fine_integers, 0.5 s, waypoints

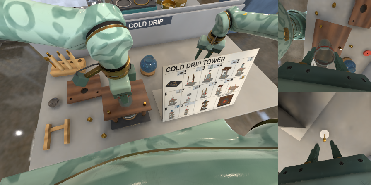R 513 -470 835, 0 0 -100, 59 81 1, 36. L 333 -5 965, 0 -1 -100, 100 0 0, 58. Base. Camera 152 -16 1294, 45 -11 -89, -24 -97 0
51304,-46953,83507,9671,29867,83,3577,33345,-488,96497,22189,22176,-86,5758,0,0,0

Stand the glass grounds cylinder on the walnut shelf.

51304,-46948,83501,9709,29812,127,3577,33380,-471,95687,22196,22190,-38,4960,2,5,0
